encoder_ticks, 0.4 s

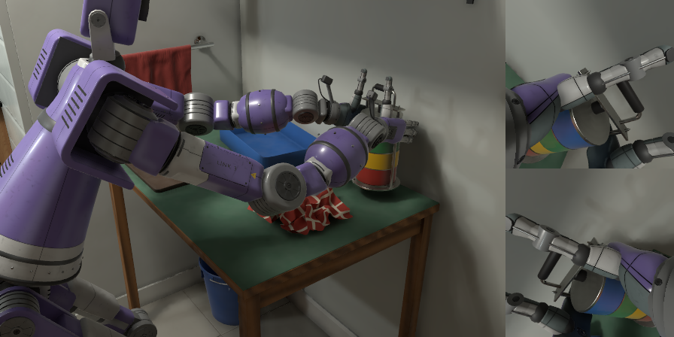R joints 84 15 -32 58 59 -32 74, 783 -48 992, 37 92 -13, 87 -40 -28, 96, tips 122 1 31, 26 139 103, 4 146 109, -16 138 103. L joints 89 4 -50 55 12 -29 131, 790 -67 990, 53 -84 -14, -79 -55 28, 96, tips 122 -2 33, 25 -138 103, 5 -147 108, -18 -144 96. Torso joints 390. Base. Camera -108 -1020 1461, 42 80 -43, 88 -47 -2
2999,2215,1687,2712,2718,1687,2890,96,122,1,31,26,139,103,4,146,109,-16,138,103,3065,2091,1484,2668,2185,1720,3541,96,122,-2,33,25,-138,103,5,-147,108,-18,-144,96,390,0,0,2048

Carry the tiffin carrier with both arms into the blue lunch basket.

3038,2183,1654,2802,2618,1608,3026,96,122,1,31,26,139,103,4,146,109,-17,135,108,3055,2175,1514,2880,2183,1546,3557,96,122,-1,32,27,-146,94,4,-146,108,-14,-134,109,389,0,0,2048
